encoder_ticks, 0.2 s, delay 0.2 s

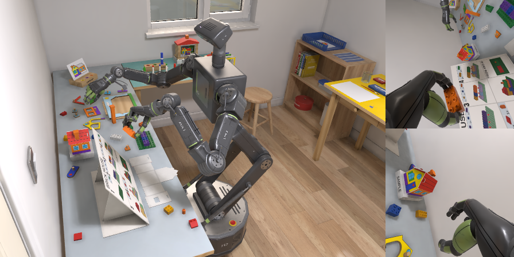R joints 31 46 -9 87 63 -51 -47, 621 -383 193, 55 -15 -82, 67 66 33, 55, tips 15 12 124, 23 82 126, 6 82 126, -10 40 66, -22 39 59. L joints 51 45 -24 127 57 -83 -27, 495 189 335, 64 19 -75, -37 92 -8, 58, tips 15 -11 124, 24 -84 125, 6 -84 125, -10 -42 56, -22 -42 51. Torso joints 395. Base. Camera 674 1317 1109, -31 -77 -56, -93 35 3
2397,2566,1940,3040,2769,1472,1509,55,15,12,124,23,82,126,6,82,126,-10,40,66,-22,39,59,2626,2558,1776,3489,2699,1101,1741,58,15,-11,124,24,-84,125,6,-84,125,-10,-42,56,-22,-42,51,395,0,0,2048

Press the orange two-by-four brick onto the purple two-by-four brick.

2398,2566,1940,3040,2769,1471,1509,54,15,12,124,23,82,126,6,81,126,-10,40,65,-21,39,60,2486,2500,1750,3556,2633,1243,1759,43,16,-31,122,23,-73,124,6,-73,123,-11,-42,56,-21,-41,52,395,0,0,2048
